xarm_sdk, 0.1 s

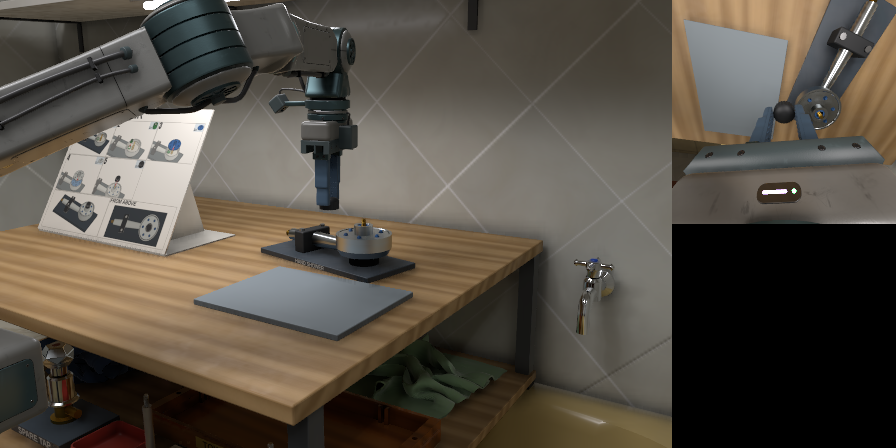R 639 -207 139, 0 2 -100, 98 20 0, 31. Base. Camera -238 -764 329, 83 51 -22, 52 -85 -2
arm.set_servo_cartesian([638.8, -207.0, 139.5, -179.9, -1.1, 101.4])
arm.set_gripper_position(239)
base.move(0.0, 0.0, 0.0)

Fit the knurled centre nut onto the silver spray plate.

arm.set_servo_cartesian([658.1, -215.6, 146.3, -180.5, -0.7, 118.4])
arm.set_gripper_position(169)
